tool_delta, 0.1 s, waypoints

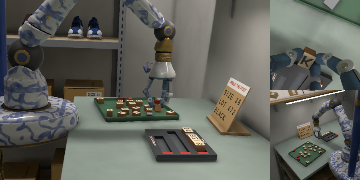R 105 286 1129, 0 100 -7, 99 0 11, 15, tips 0 -30 146, 7 4 147, -7 4 146. Base. Camera 372, 1 21 98, 100 -5 0

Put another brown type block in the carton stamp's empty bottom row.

R439484506492495411486t500506498i498496499m503496498 B501500500
